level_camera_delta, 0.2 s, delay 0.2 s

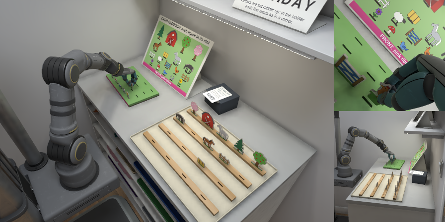R -190 709 969, 8 100 4, 80 -9 59, 0, tips 12 34 104, 17 45 105, 3 45 105. Base. Camera 769, -1 68 73, 100 1 0

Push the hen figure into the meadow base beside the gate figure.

R500507500499502500500t500513495i500492496m500494497 B500500500
